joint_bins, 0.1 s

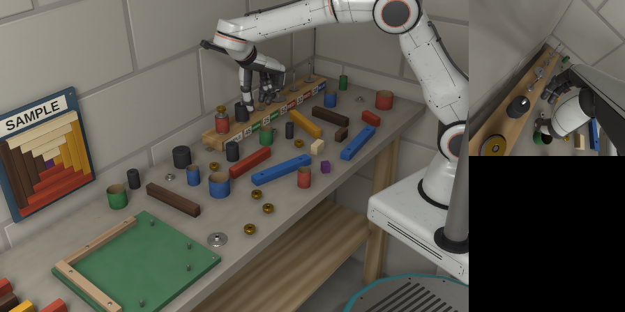R joints -36 26 83 -67 103 85, 602 224 108, 2 1 -100, 28 -96 0, 47, tips 21 32 177, 34 100 178, 9 101 178, -14 57 94, -30 56 85. Torso joints 410. Base. Camera -556 1070 832, 71 -46 -54, -57 -82 -5

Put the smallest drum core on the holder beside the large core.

129 130 127 128 141 135 88 128 128 128 128 128 128 128 128 128 128 128 128 128 128 128 128 128 128 128
